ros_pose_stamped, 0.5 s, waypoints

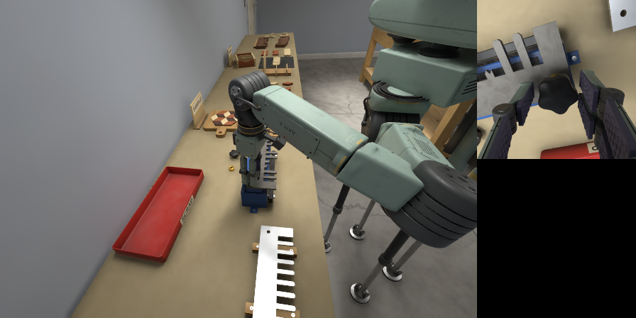R 610 -66 134, 0 0 -100, 73 69 -1, 47. Base. Camera 776 344 565, -22 -73 -65, -93 36 -8
pose: {position: {x: 0.6099, y: -0.0657, z: 0.1343}, orientation: {x: -0.396, y: -0.918, z: 0.003, w: 0.000}}
gripper: {position: 0.0472}
base: {forward: 0.0000, left: 0.0000, turn_left: 0.000}

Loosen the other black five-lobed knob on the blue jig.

pose: {position: {x: 0.6098, y: -0.0653, z: 0.1348}, orientation: {x: -0.426, y: -0.905, z: 0.001, w: 0.001}}
gripper: {position: 0.0072}
